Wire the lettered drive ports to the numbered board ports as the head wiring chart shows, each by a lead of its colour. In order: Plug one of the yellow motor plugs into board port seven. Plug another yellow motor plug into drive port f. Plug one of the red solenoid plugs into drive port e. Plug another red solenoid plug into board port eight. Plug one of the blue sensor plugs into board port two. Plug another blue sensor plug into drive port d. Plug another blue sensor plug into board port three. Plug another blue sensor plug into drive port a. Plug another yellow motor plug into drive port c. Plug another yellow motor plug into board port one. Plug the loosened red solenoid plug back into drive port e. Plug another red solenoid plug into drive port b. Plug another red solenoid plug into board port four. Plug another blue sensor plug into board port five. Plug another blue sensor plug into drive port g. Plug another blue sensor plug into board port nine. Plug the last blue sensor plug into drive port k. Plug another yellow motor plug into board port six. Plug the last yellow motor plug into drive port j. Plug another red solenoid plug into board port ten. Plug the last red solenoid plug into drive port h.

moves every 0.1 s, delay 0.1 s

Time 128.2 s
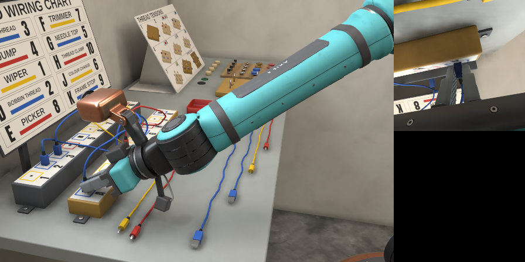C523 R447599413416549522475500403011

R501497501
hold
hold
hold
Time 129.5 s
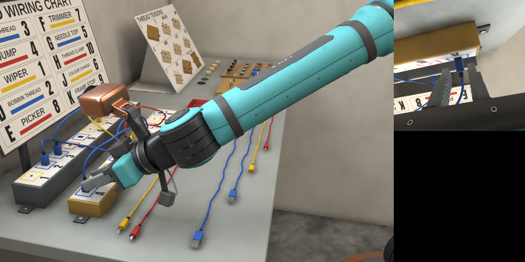C523 R452595412418552524472500404020

R530477490493523482500
R528483491489528477500
R524489491486531475500
R520492493483531474500
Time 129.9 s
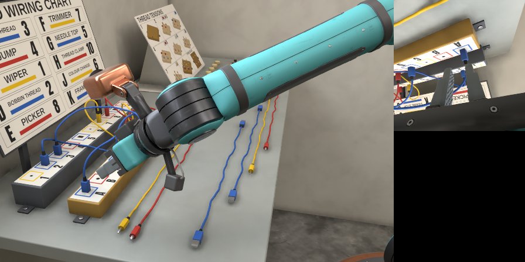C523 R461589409441571538445499416020

R516494494480531475500
R514496496478531477500
R512498497475531479500
R510499497474531481500
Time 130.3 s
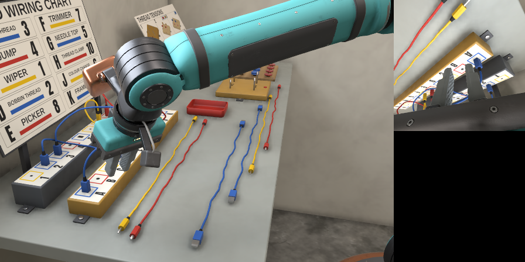C523 R465588407475591532419499441020

R508501498472530483500
R508502499471530485500
R507504499469530488500
R507505499468530491500
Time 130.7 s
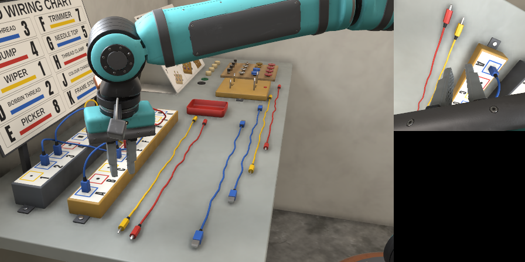C523 R468589406497600508405499469020

R506507499468529495500
R505509498469529497500
R505511498471526500500
R504513497475523501500
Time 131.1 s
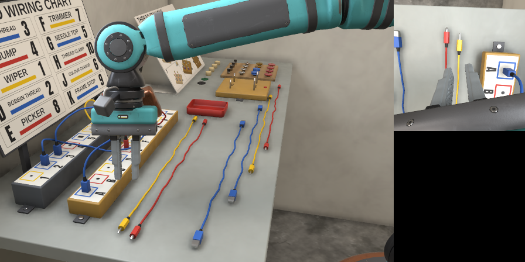C523 R469592405498595468400500506020

R503515495481518502500
R502516494486513502500
R501511495
R501505498496504501500
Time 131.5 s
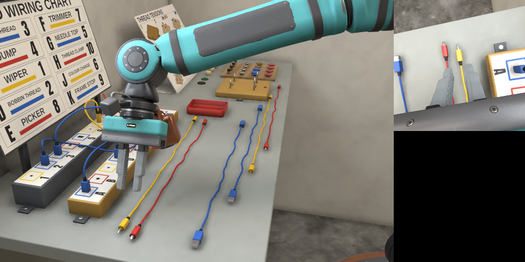C523 R470597403489587453403500523020

hold
hold
hold
R501500500
R500504495
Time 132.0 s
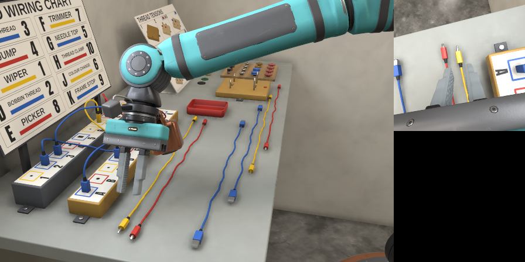C523 R470598403488586451403500525020

R499509490
R497516485
R497520484
R498521486500501500500
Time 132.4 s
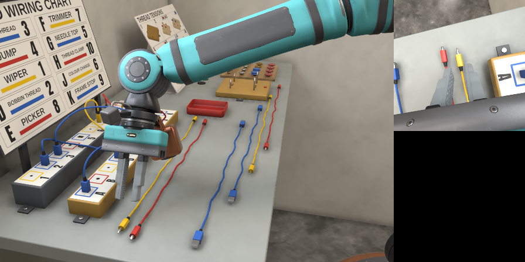C523 R469602400488586451403500525020

R498520490
R500517494
R500513497
R501507499
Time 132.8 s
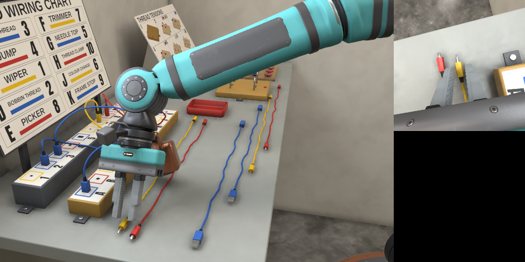C523 R468609396487587451403500526020

hold
hold
R501500500501500500480
hold
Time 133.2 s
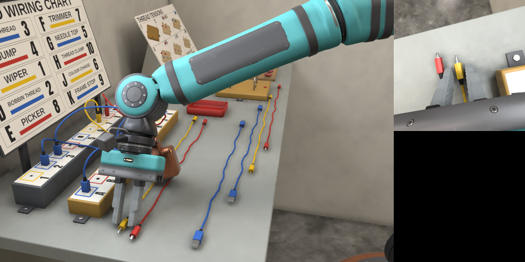C523 R468610396487587452403500526020

hold
hold
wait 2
R501489501500499500500
R502478502502498500500
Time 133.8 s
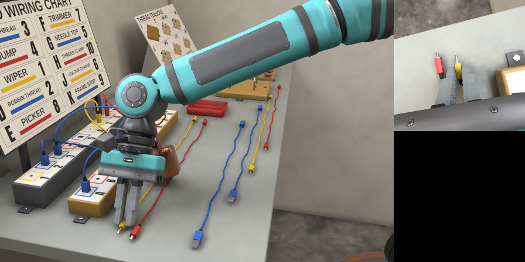C523 R468610396487587452403500526011

R504466507508493499500
R507461513515486498500
R507463519523480497500
R506467524528475497500
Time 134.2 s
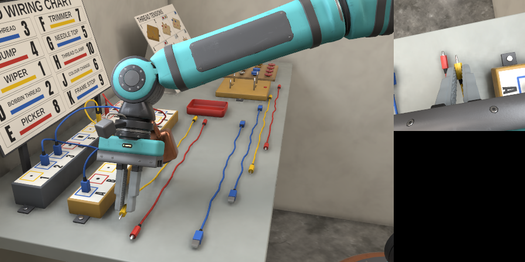C523 R469601398491590458402499519011

R505473526532473499500
R503477527533472502500
R501481528533472506500
R498483528533471508500
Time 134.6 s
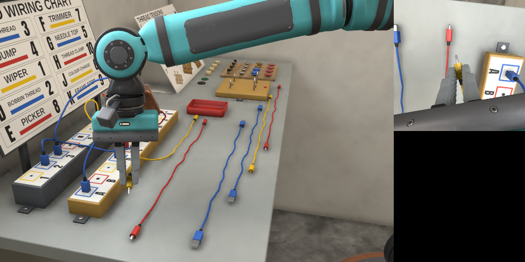C523 R471591407501600495401500484011

R496486529532471511500
R494489528531471514500
R492492528530471517500
R490494528528470519500
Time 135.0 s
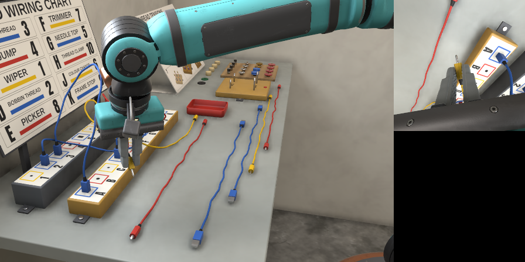C523 R469587416485595529412500453011

R488497528526470521500
R486499529524470523500
R483502529521470524500
R481505528518470525500
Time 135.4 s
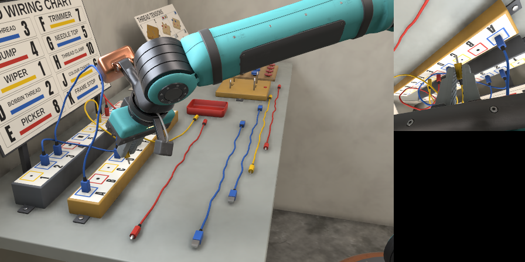C523 R465586425456579544430500429011

R479509525514472523500
R479514521510476520500
R481517515506482514500
R484518510503489508500
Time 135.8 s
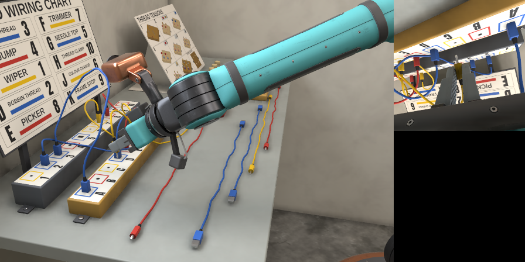C523 R457590434423553536458501409011

R490512505
hold
R500500501
R501499501
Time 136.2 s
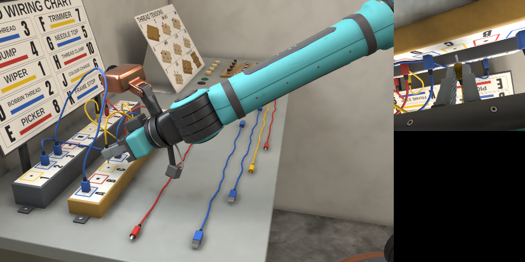C523 R453594436418549532464501407011

hold
hold
hold
hold
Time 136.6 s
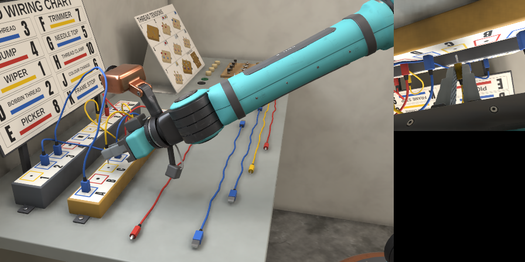C523 R453594436418549532464501407011

hold
hold
hold
hold
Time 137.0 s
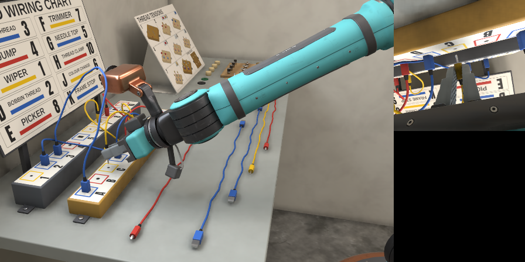C523 R453594436418549532464501407011

R501501501500499501500
R500504501
R500506501
R500507500
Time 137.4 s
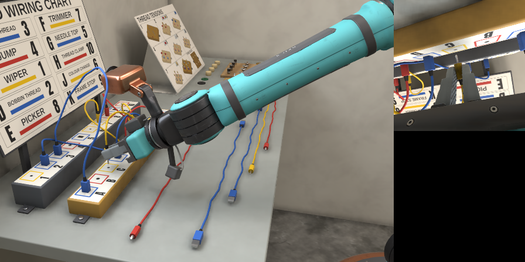C523 R453594436418548531465500406011

R501507500
R501508500
R501508500
R501510501
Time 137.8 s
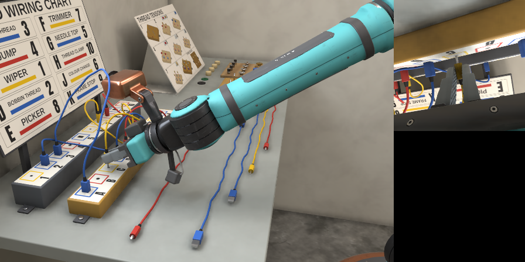C523 R453597436418548531465500406011

R501511501
R501511501
hold
hold
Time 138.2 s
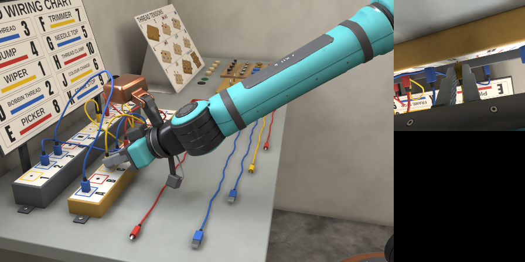C523 R453600436417547531465500406011

R501501501
R501498501
R501497501
hold
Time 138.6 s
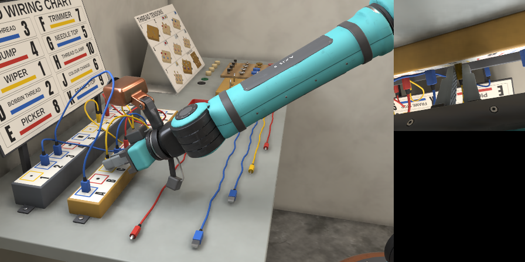C523 R453600436418548531465500406011

hold
hold
R501497501500500501517
hold
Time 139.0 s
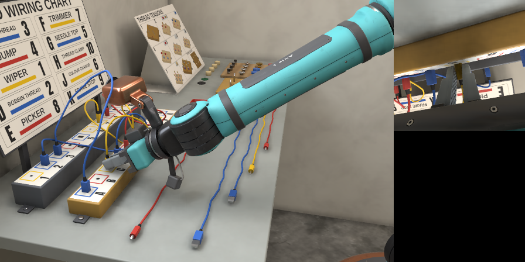C523 R453600436418548531465500406011

hold
hold
R502497500
R507492498
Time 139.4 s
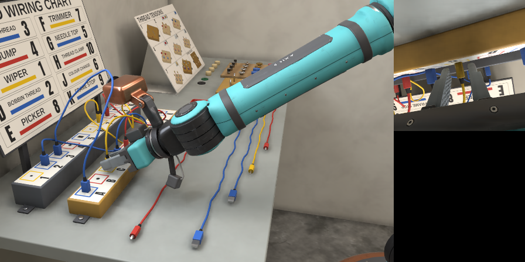C523 R453599436418548531465500406028

R515485496500500499500
R526476495499498497500
R533471496498496495500
R533472500498494493500
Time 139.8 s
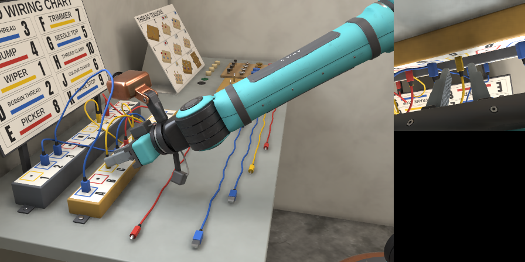C523 R458594435418549530466500406028

R529477504497492491500
R524482508497491490500
R522483509497491490500
R521483509498490489500
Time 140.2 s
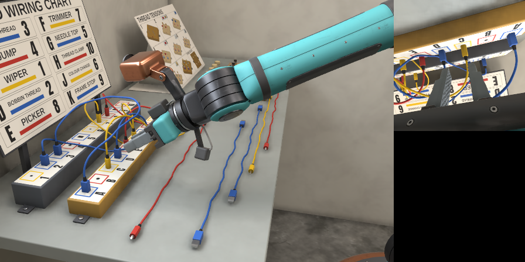C523 R468587436422558521474500403028

R520485511498488488500
R519486515498487486500
R518487517498485486500
R519487519498484484500
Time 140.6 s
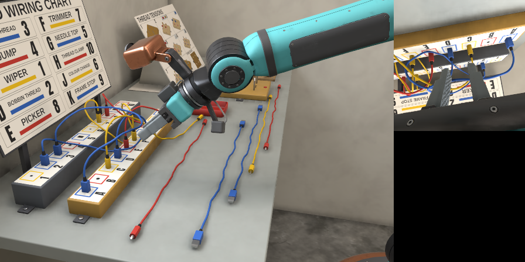C523 R474583440428568511485501401028

R520487526500479480500
R522487534501475476500
R522488541503471474500
R522489545505470473500
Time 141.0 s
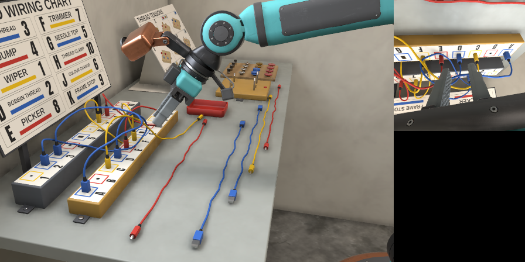C523 R481579450447584494512501401028

R520491548508469473500
R518493549511469474500
R517495551513468475500
R516497551515468477500
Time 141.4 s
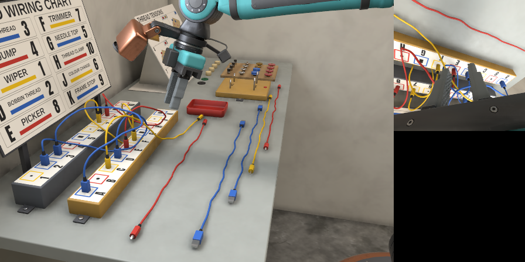C523 R488576465477597489546501411028

R515499552517468478500
R514500552519469480500
R513501553521469482500
R513503553522469485500
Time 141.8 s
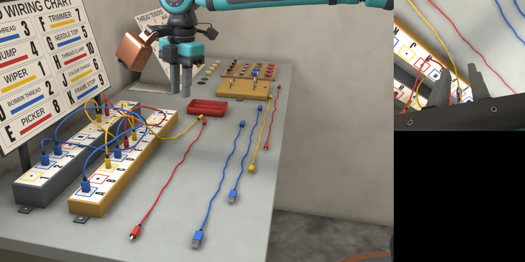C523 R493576483503600504576500435028

R513505553523468487500
R512508551523469489500
R510509546522472492500
R509510540520476495500
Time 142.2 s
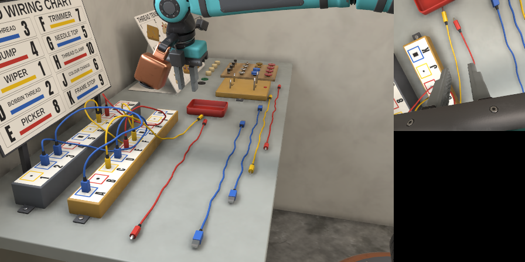C523 R497578500511595531594500466028

R507511532516482497500
R506512524511487498500
R503508514507493499500
R502504507
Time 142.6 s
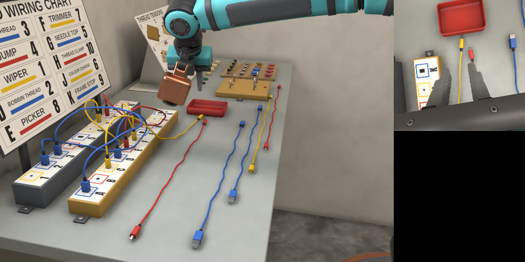C523 R499582510507588547599499486028

hold
hold
hold
hold
